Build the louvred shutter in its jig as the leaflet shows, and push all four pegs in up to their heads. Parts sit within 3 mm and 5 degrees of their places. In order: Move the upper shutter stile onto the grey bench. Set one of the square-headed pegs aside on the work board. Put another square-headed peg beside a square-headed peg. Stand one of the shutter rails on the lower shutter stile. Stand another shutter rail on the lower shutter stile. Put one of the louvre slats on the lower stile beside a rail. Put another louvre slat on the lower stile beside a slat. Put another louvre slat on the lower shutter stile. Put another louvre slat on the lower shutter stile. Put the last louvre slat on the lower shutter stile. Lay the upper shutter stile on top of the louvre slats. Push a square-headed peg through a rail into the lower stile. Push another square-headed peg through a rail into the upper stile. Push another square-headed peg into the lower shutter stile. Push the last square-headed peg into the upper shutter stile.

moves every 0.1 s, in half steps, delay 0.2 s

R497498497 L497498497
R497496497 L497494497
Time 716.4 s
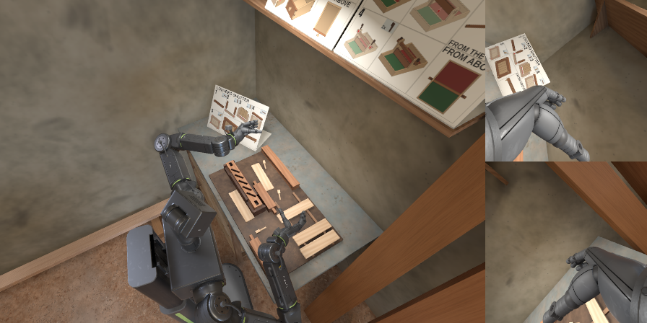C551 R544742374503507600596526496081t513490603i518589604m503590605r489590602l476588586e534778273 L513704461599498516515470406081t513510603i518411604m503411605r489410602l476412586e407721454

R497488497e500488500 L497486497e501490502
R500476497e499476498 L499476496e501476502
R500462497e499462498 L499462496e501462502
R499450496e500454500 L499450496e503454500
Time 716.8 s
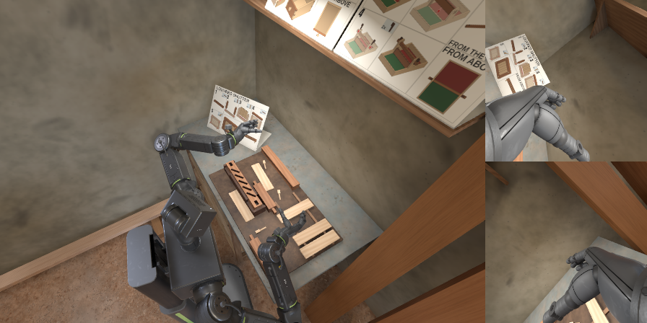C551 R544741374503507600596526496081t513490603i518589604m503590605r489590602l476588586e534777273 L513702461599498516515470406081t513510603i518411604m503411605r489410602l476412586e407720454

R497440497e504446505 L497440497e507454505
R497436497e505444506 L499438498e507452505
R499442498e503446503 L499442498e505452503
R499448498e500448500 L497446497e503450500
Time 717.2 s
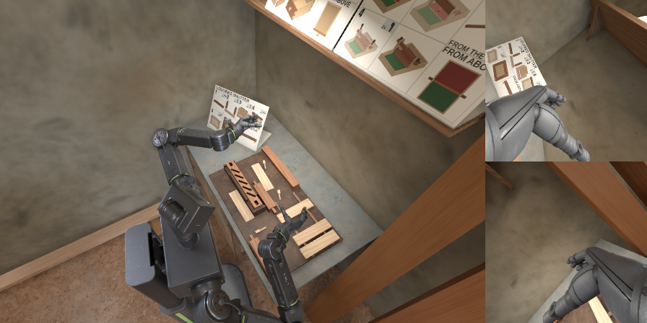C551 R544732374503507600596526496081t513490603i518589604m503590605r489590602l476588586e534769273 L513693461599498516514470406081t513510603i518411604m503411605r489410602l476412586e407713454

R497446497e500448500 L499444496e504450502
R497448497e499450498 L499446496e501448502
R497444497e500448500 L497444497e501448502
R500446497e500446500 L497446497e500446500
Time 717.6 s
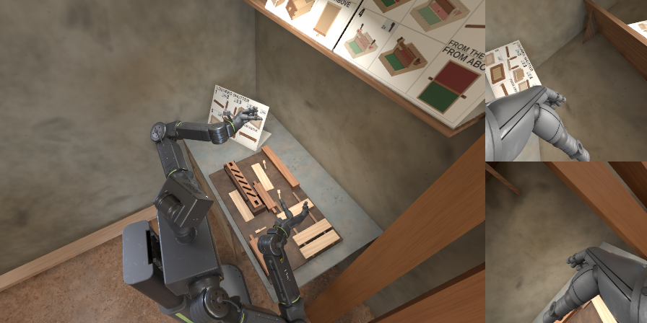C551 R544722374503507600596526496081t513490603i518589604m503590605r489590602l476588586e534759274 L513683461599498516514470406081t513510603i518411604m503411605r489410602l476412586e408704454

R500446497e500448500 L497444497e501448502
R499448496e500448500 L497446497e501448502
R497448497e500450500 L499448496e501450502
R497450497e499450498 L499450496e500450500
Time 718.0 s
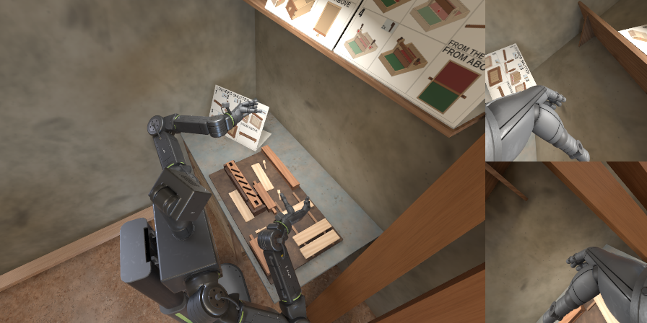C551 R544712374503507600596526496081t513490603i518589604m503590605r489590602l476588586e534750274 L513674461599498516515470406081t513510603i518411604m503411605r489410602l476412586e408694454

R497448497e500448500 L497446497e501450502
R497448497e499450498 L497448497e500450500
R497448497e500448500 L497446497e500448500
R499450496e500450500 L499448496e500448500
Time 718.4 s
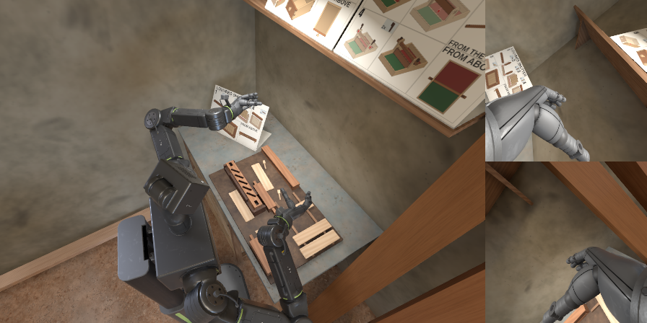C551 R544703374503507600596526496081t513490603i518589604m503590605r489590602l476588586e534741274 L513665461599498516514470406081t513510603i518411604m503411605r489410602l476412586e408685454

R499454496e499454498 L499454496e500452500
R499464496e495460494 L499464496e496452498
R499476498e495472494 L497476497e496466498
L497488497
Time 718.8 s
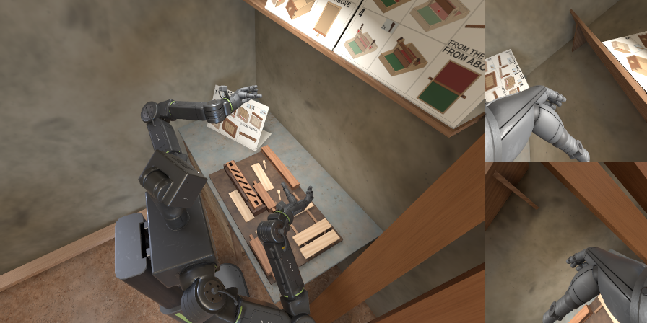C551 R544695374503507600596526496081t513490603i518589604m503590605r489590602l476588586e534732274 L513656461599498516514470406081t513510603i518411604m503411605r489410602l476412586e407676454

hold
hold
R499498496
L502500493498502501500
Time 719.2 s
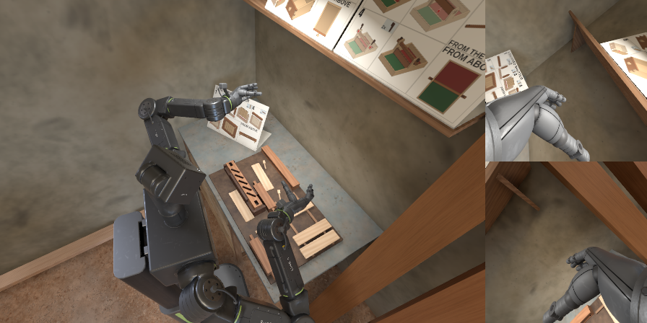C551 R544693374503507600596526496081t513490603i518589604m503590605r489590602l476588586e534728273 L513654461599498516514470406081t513510603i518411604m503411605r489410602l476412586e407671454

L510510487493508501500
L522524473484516503500
L537540458474528506500e518506509
L550554439461538510500e524510513
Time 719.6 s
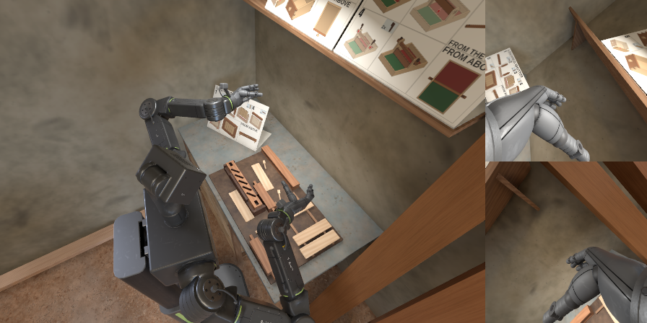C551 R544693374503507600596526496081t513490603i518589604m503590605r489590602l476588586e534728273 L514656460599499513512468406081t513510603i518411604m503411605r489410602l476412586e407672454

L558564417450548509500e531516515
L559568397436554508500e534522518
L555562377423560505500e540528519
L547548360410564503500e544534518
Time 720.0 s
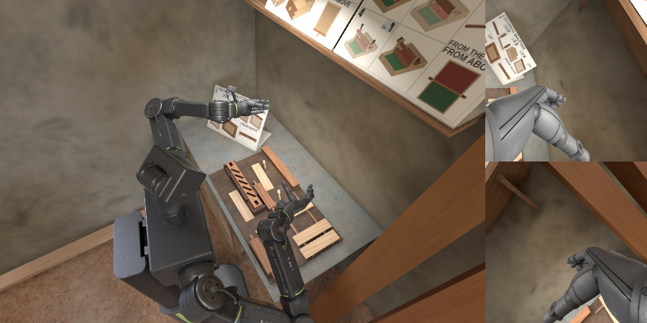C551 R544693374503507600596526496081t513490603i518589604m503590605r489590602l476588586e534728273 L523666448599504489493445417081t513510603i518411604m503410605r489410602l476412586e412674456

L537526353397564499500e547542518
L528500358383562495500e548550517
L520470375369554491500e549556514
Re501502502 L515444406358544490500e545566509
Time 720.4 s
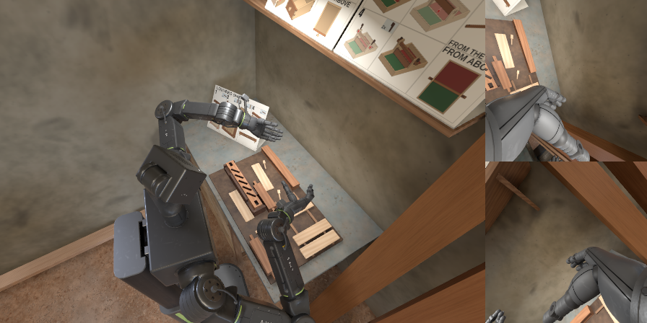C551 R544693374503507600596526496081t513490603i518589604m503590605r489590602l476588586e534728273 L531674422588488454471410467081t513510603i518411604m503410605r490410602l476412586e419680460

L517428452346530492500
L523426502337514497500
L533446554332498504500
L542484596331484515500
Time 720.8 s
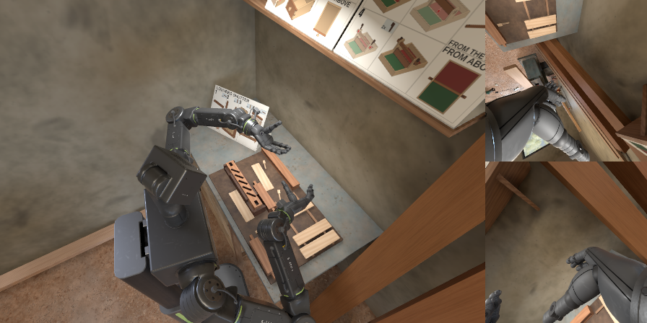C551 R544693374503507600596526496081t513490603i518589604m503590605r489590602l476588586e534728273 L534663408575444465469423556081t513510603i518411604m503410605r490410602l476412586e427690462

L550538623335474528500e523592481
L549598629343466544500e518592474
L542656614352464560500e511590470
L526696586365466573500e504580468
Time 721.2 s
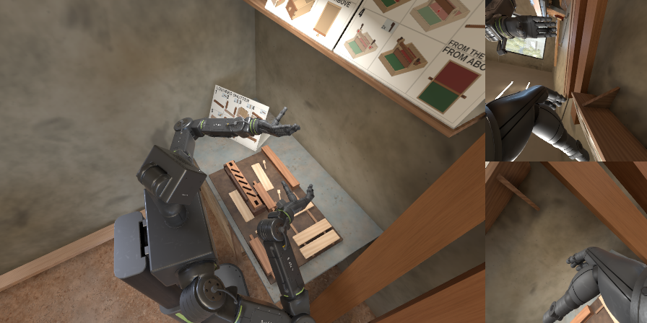C551 R544693374503507600596526496081t513490603i518589604m503590605r489590602l476588586e534728273 L543662427582452533465504594081t513510603i518411604m503410605r489410602l476412586e432705460

L505716549377472578500e498572467
L484720509391478582500e496566467
L465706477406486580500e496558467
L451680455420492576500e494550468
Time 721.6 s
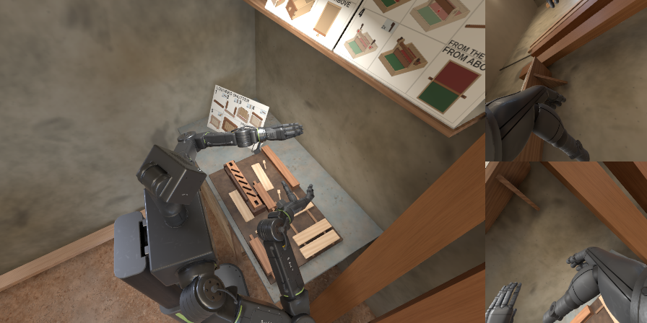C551 R544693374503507600596526496081t513490603i518589604m503590605r489590602l476588586e534728273 L547699443576530558436547560081t513510603i518411604m503410605r489410602l476412586e433720454

L444648443433498570500e494542471
L444616440447502558500e495532475
L450584448458504546500e497524481
L462556459470504533500e498516488
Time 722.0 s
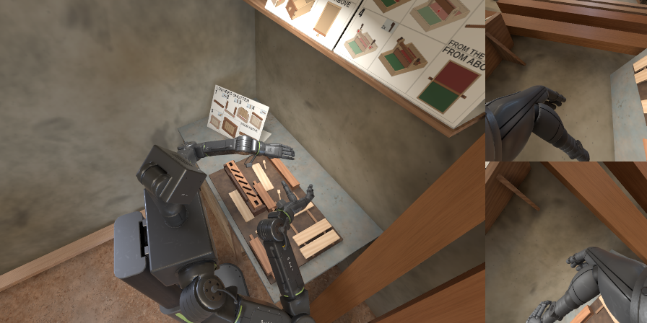C551 R544693374503507600596526496081t513490603i518589604m503590605r489590602l476588586e534728273 L538732435547582533414535536081t513510603i518411604m503410605r490410602l476412586e431730448

L475530474483504520500e502510493
L488512486492502509500e503504497
hold
hold
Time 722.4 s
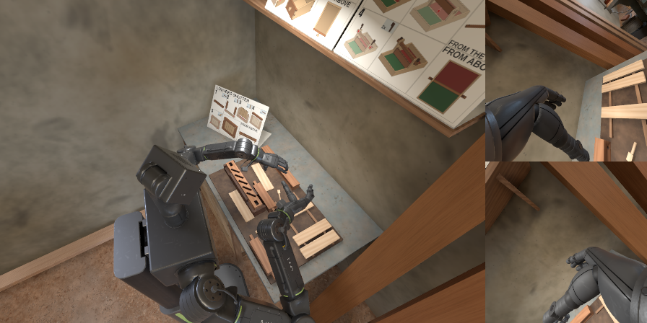C551 R544693374503507600596526496081t513490603i518589604m503590605r489590602l476588586e534728273 L531743428531594517409524533081t513510603i518411604m503410605r490410602l476412586e430733446

hold
hold
hold
L496498495
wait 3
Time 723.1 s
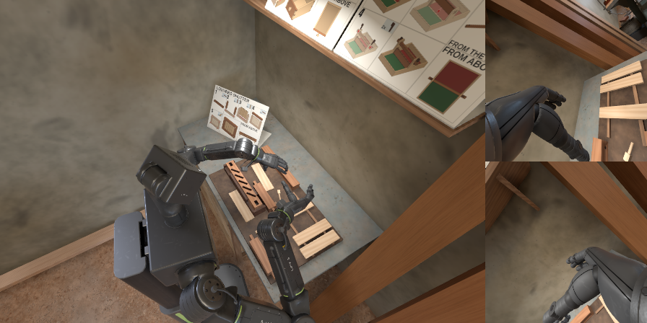C551 R544693374503507600596526496081t513490603i518589604m503590605r489590602l476588586e534728273 L531743428530594516409523533081t513510603i518411604m503410605r490410602l476412586e430733446

L499498498
B499504504
B496516513
B492530525
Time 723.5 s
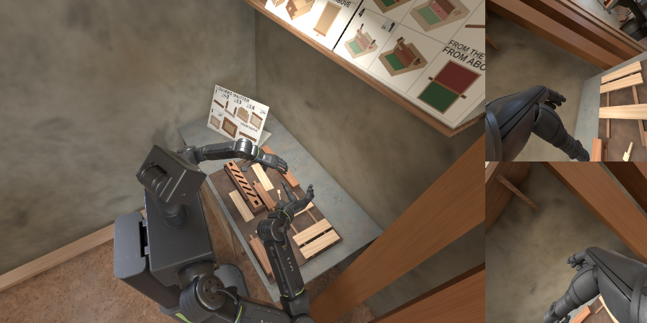C551 R544693374503507600596526496081t513490603i518589604m503590605r489590602l476588586e534728273 L531743428530594516409523533081t513510603i518411604m503410605r490410602l476412586e430733446

B489541535
B487546540
B487546540
B488541535
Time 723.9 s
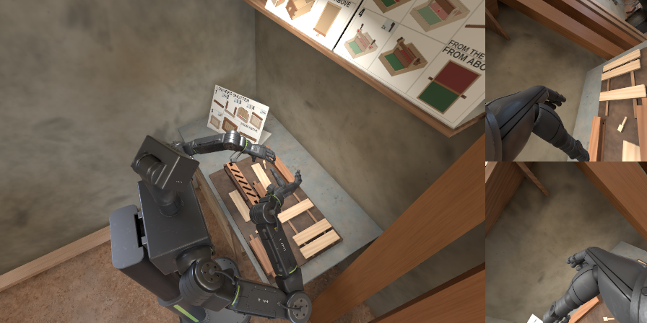C551 R533693394494507600596526504081t513490603i518589604m503590605r489590602l476588586e531728290 L515743447528594519406523525081t513510603i518411604m503410605r490410602l476412586e415733455

B491530526
B496515513
L506496487
hold
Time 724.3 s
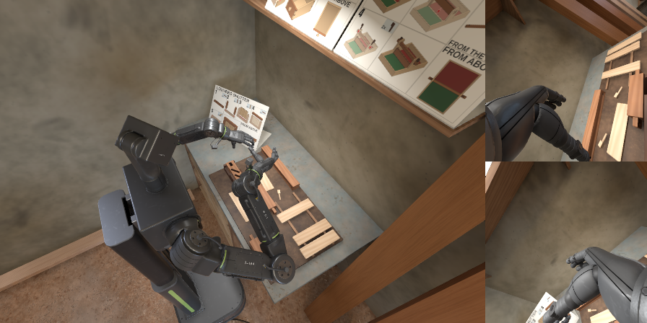C551 R515693418485507599596526513081t513490603i518589604m503590605r489590602l476588586e524728314 L493743468527594521404524516081t513510603i518411604m503410605r490410602l476412586e393733466

hold
hold
hold
hold
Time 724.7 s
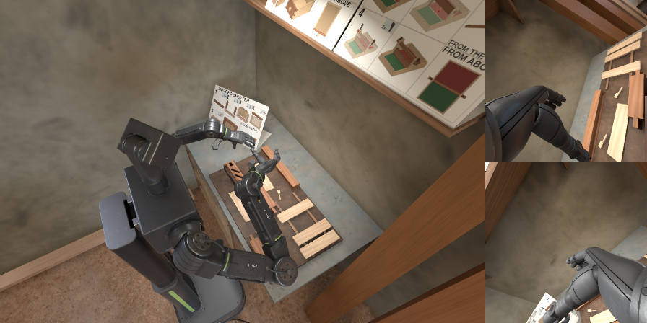C551 R518693416485507599596526513081t513490603i518589604m503590605r489590602l476588586e524728315 L495742466526594521404523517081t513510603i518411604m503410605r490410602l476412586e392733467

hold
hold
hold
hold
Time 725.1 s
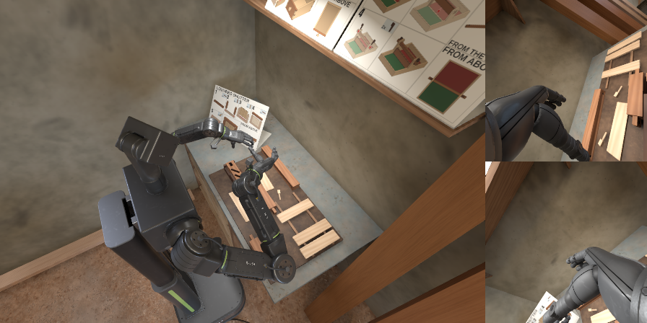C551 R516693417485507599596526513081t513490603i518589604m503590605r489590602l476588586e524728316 L494743467527594521404524516081t513510603i518411604m503410605r490410602l476412586e391733467

hold
L516516504497494499500t500499500i500501500m500501500r500501500l500501500
L541534511495486499500t500494501i500506501m500507500r500507500l500505503
L565552516493480495500t500491501i500511501m500512500r500512500l500508504
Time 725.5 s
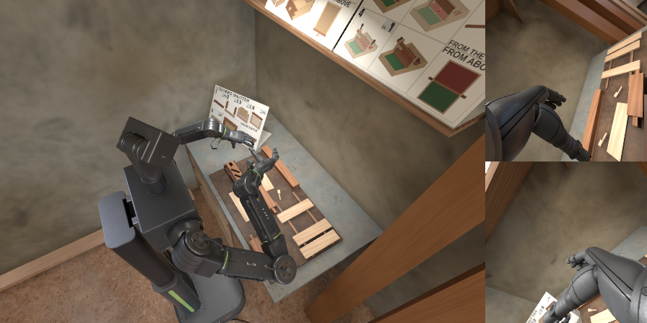C551 R517693417485507599596526513081t513490603i518589604m503590605r489590602l476588586e524728315 L494743467527594521404523516081t513510603i518411604m503410605r490410602l476412586e391733467

L578562519493476495500t500492501i500507501m500511500r500511500
L587570521490474494500t500494500i500505500m500505500r500505500l500502501
L589574522490472494500t500498500i500501500m500499500r500502500l500502501
L589576525490470494500t500488501i500506500m500503500r500501500l500502501
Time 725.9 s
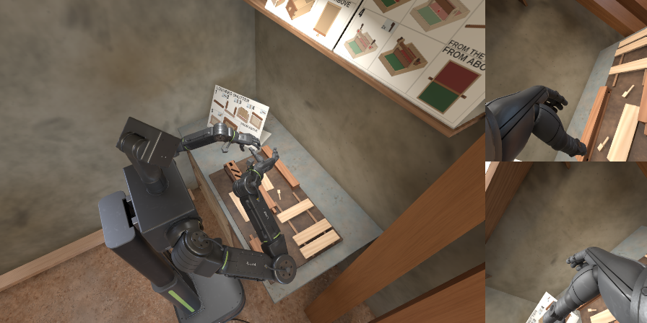C551 R517693417485507599596526513081t513490603i518589604m503590605r489590602l476588586e524728316 L506752471526595519403526503067t513501605i518421606m503422605r490422602l476420590e400740463

L587580526490468494500t500498500i500501500m500502500l501500500
L585582527492470493500t500490500i500504500m500503500l500502501
L583586528490470492500t500504499i500499500m499500500
L582588529490470492500m500499500
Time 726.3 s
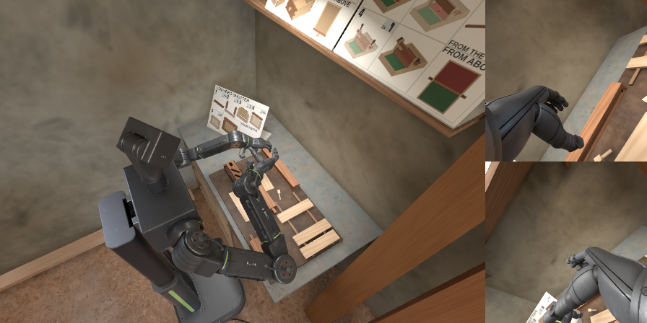C551 R517693417485507599596526513081t513490603i518589604m503590605r489590602l476588586e524728316 L522767476525595517405527483058t513494605i518425606m503424605r490423602l477421590e415748455

L576590527490470494500m500499500
L570588524491472496500t500502500
L560584520493476495500
L540574514495482496500e564480483
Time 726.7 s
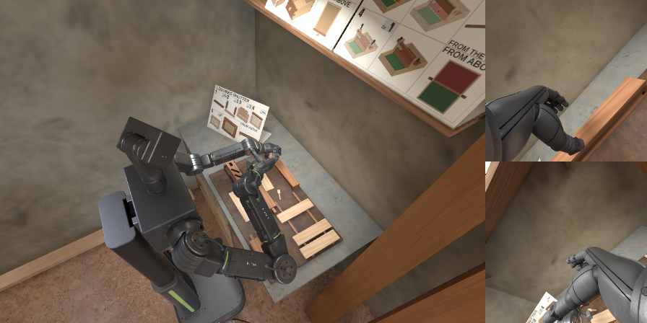C551 R517693417485507599596526513081t513490603i518589604m503590605r489590602l476588586e524728316 L537783481525596514411529464061t513497604i518424606m503423605r490423602l476423591e431751446

L523564507e543482494
L506540503e525488499
L500518500e512494497
Le506496499
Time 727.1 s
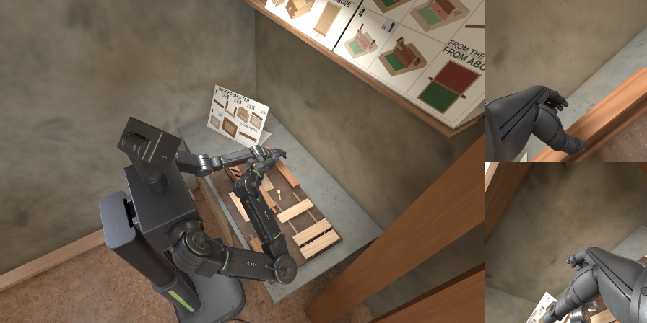C551 R517693417485507599596526513081t513490603i518589604m503590605r489590602l476588586e524728316 L544797484525596513415529455061t513497604i518424606m503423605r490423602l476423591e443748442

hold
hold
L499514498500498500500
L497528499
L497542499
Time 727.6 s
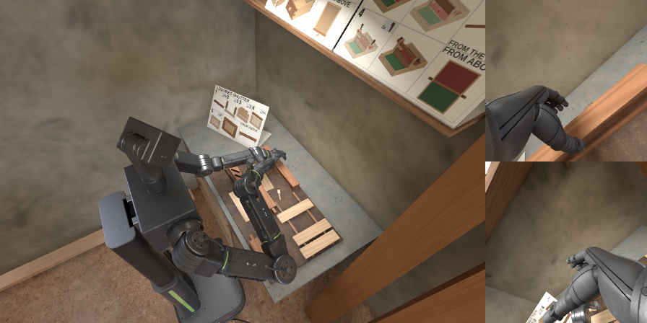C551 R517693417485507599596526513081t513490603i518589604m503590605r489590602l476588586e524728315 L544798484526596514416529455061t513497604i518424606m503423605r490423602l476423591e444747442

L496544498
L499540498
L499532498
L499520498
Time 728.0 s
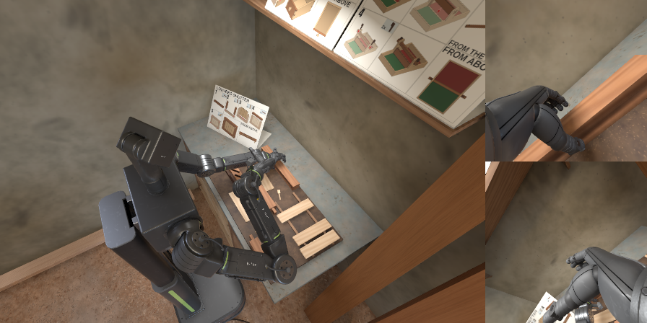C551 R517693417485507599596526513081t513490603i518589604m503590605r489590602l476588586e524728315 L544804484525596514416529454061t513497604i518424606m503423605r490423602l476423591e447746441

hold
hold
hold
Lt500497500i500502500m500503500r500503500l500503501
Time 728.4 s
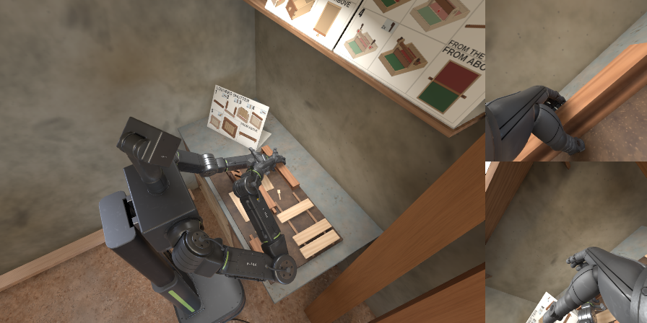C551 R517693417485507599596526513081t513490603i518589604m503590605r489590602l476588586e524728315 L545809484525596514416529454061t513497604i518424606m503423605r490423602l476423591e450745440

Lt500495500i500504500m500505500r500505500l500505501
Lt500495500m500505500r500505500
Lt500495500i500504500m500505500r500505500
Lt500495500i500504500m500505500r500499500l500499500
Lt500496500i500504500m500501500r500499500
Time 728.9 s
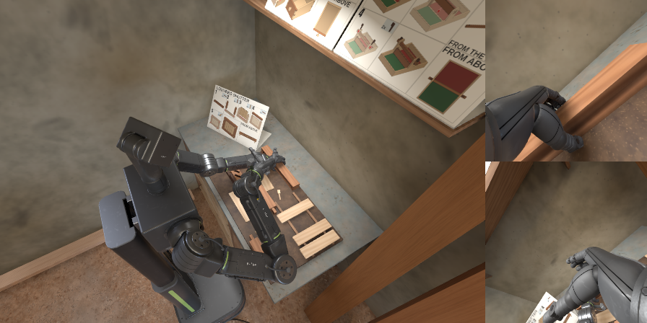C551 R517693417485507599596526513081t513490603i518589604m503590605r489590602l476588586e524728315 L545809484525596514416529454052t513493604i518428606m503428605r490427602l476427592e450745440

Lt500496500i500499500m500499500
Lt500496500
Lt500496500
Lt500494500i500504500m500503500r500501500
Lt501479496i500513499m500508499r500503500l500501500
Lt503465488i499521497m500512498r500505500l501502501
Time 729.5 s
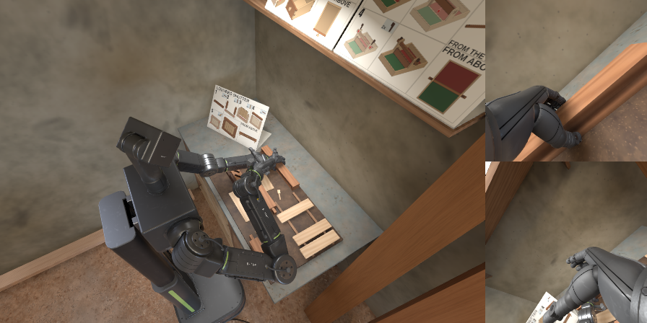C551 R517693417485507599596526513081t513490603i518589604m503590605r489590602l476588586e524728315 L544809484525596514416529454045t513487605i518429606m503429605r490427602l476425592e450745440

Lt504461485i499521496m500513497r500506500
Lt504461484i499523495m501514497
Lt504461484m501515497r500506499l500501500
hold
L497498499
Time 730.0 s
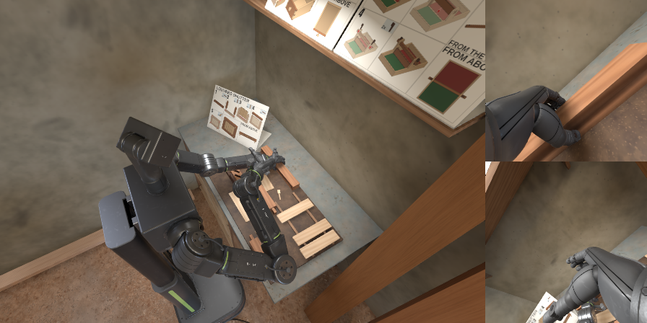C551 R517693417485507599596526513081t513490603i518589604m503590605r489590602l476588586e524728315 L544809484525596514416529454042t513485605i517431605m503430605r489429602l477426592e450745441

hold
Lm500514497r501506500l499502500
hold
L497494499
L497478499
L496456498l500503501
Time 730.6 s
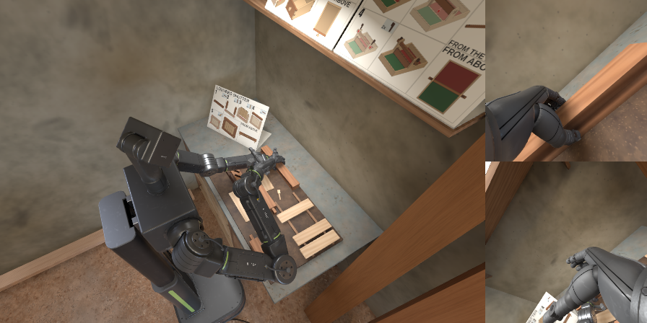C551 R517693417485507599596526513081t513490603i518589604m503590605r489590602l476588586e524728315 L544809484525596514416529454041t513485605i517431605m503431605r490430602l476427592e450745441

L493430492501498497500
L484412484501496497500
L465408465501492497500e439532494
L445412453500486500500t501460483i501522496l501500500e430538483
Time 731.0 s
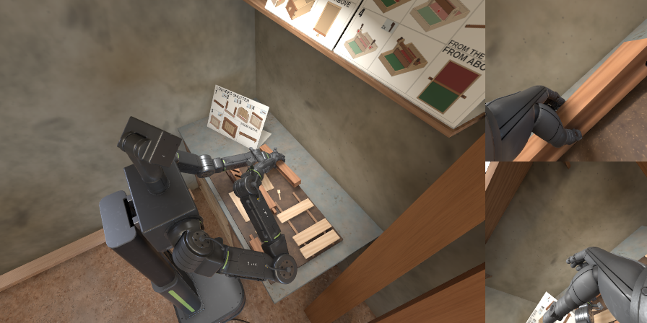C551 R517693417485507599596526513081t513490603i518589604m503590605r489590602l476588586e524728315 L544801484525596514416529454041t515485605i517431605m503432605r490431602l476429592e446747441

L418430467500482500500
L397448495500478500500
L389468528500478500500
L389480551500478500500
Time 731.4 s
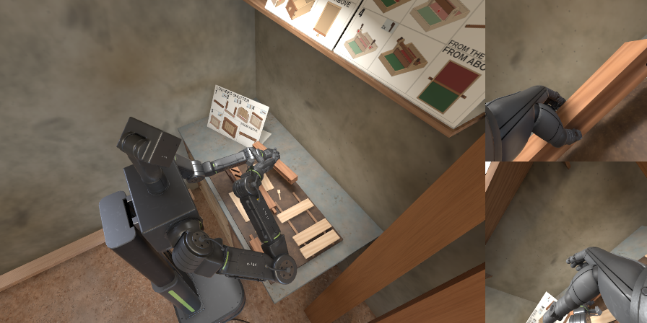C551 R517693417485507599596526513081t513490603i518589604m503590605r489590602l476588586e524728315 L533787478525596517421530447041t515485605i518431605m503432605r490431602l477429592e433754438

L391488563500480500500t500460483
L392490565500480500500
L393490567500480500500
L393490567501480502500
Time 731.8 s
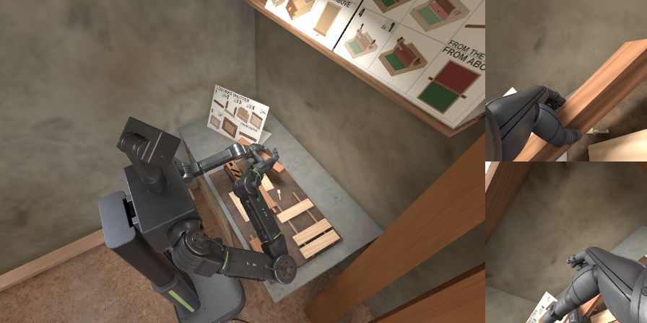C551 R517693417485507599596526513081t513490603i518589604m503590605r489590602l476588586e524728315 L513784487523595519429530437041t514485605i518431605m503432605r490431602l477429592e417757438

L393490567501480502500
L392490565501480502500
L391490568500480500500
L391492568500480500500t500460483m501513497l499500500e435480515
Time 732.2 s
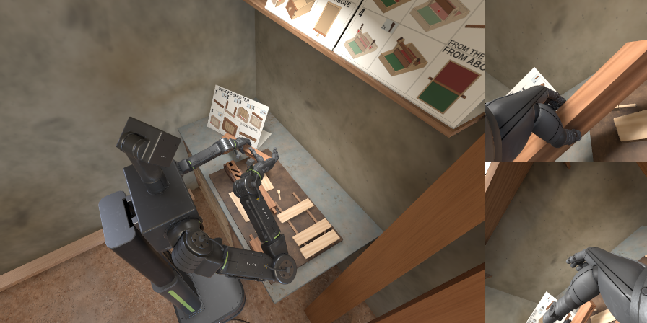C551 R517693417485507599596526513081t513490603i518589604m503590605r489590602l476588586e524728315 L494782499520596522437530428041t514485605i518431605m503431605r490431602l477429592e404756441

L392498565500480500500
L392508561501480502500
L394526557501480502500
L399542550501478502500
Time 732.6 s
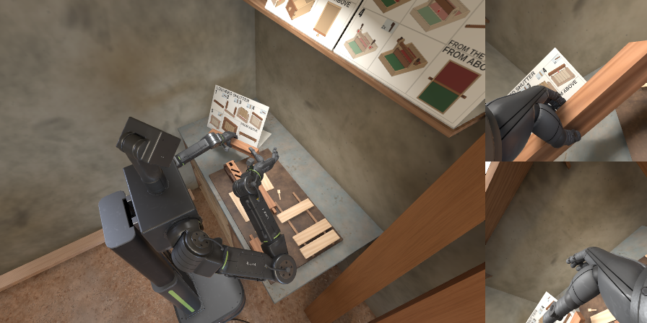C551 R517693417485507599596526513081t513490603i518589604m503590605r489590602l476588586e524728315 L475782512517596524446529421041t513485605i518432605m503431605r490430602l476428592e392753443

L404560542500478500500
L410570536501480502500
L420576530501482502500
L431574524501484502500
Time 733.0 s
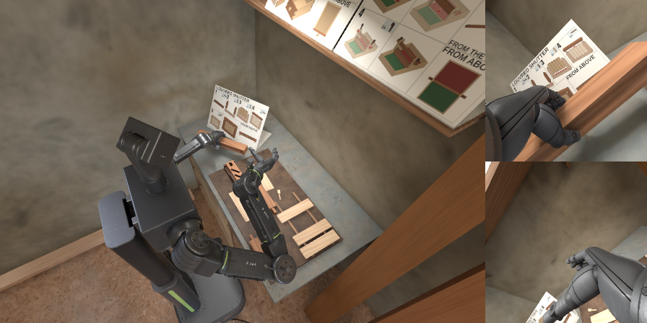C551 R517693417485507599596526513081t513490603i518589604m503590605r489590602l476588586e524728315 L457791522514596525457529415041t512485605i518432605m503431605r490430602l476428592e385751441

L449566516502488499500
L469556506502492499500
L486536499
hold
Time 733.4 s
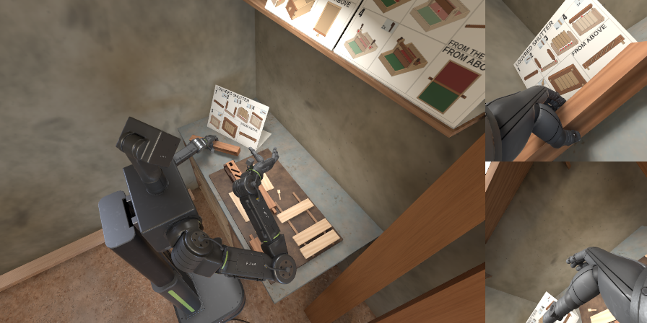C551 R517693417485507599596526513081t513490603i518589604m503590605r489590602l476588586e524728315 L446804527512596527464529411041t512485605i518432605m503431605r490430602l476428592e385753438

hold
L499496498
L499496498
hold
L502500499498500504500t503460483r500505499l500502500
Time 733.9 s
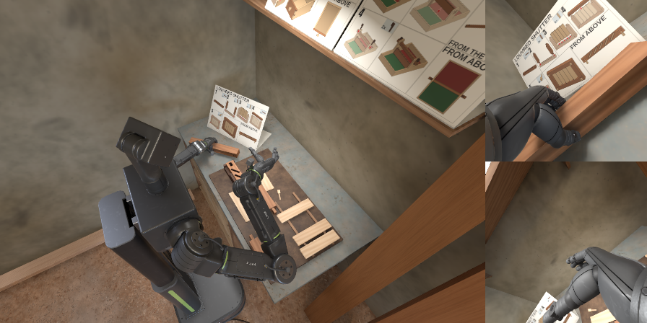C551 R517693417485507599596526513081t513490603i518589604m503590605r489590602l476588586e524728315 L445808527511596527465529411041t512485605i518432605m503431605r490430602l476428592e387754437

L503504501496500505500
L504508502494500506500
L504510502494500506500
L503512501494500506500
